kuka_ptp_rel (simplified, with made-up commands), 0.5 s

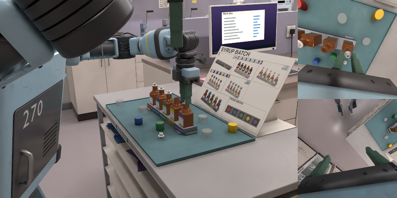R joints 126 18 -73 84 -69 115 -107, 426 -75 400, 0 0 -100, 0 100 0, 110. L joints 90 60 -72 104 -95 98 69, 457 346 132, 0 0 -100, 46 -89 0, 24. Torso joints 495. Base. Camera 425 -631 457, -10 95 -31, 100 9 -5

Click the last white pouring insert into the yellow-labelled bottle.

R: PTP_REL {A1 -0.12, A2 -0.02, A3 -0.06, A4 -0.07, A5 -0.06, A6 -0.04, A7 -0.09}
L: PTP_REL {A1 0.68, A2 0.40, A3 0.59, A4 1.93, A5 1.01, A6 1.22, A7 3.08}
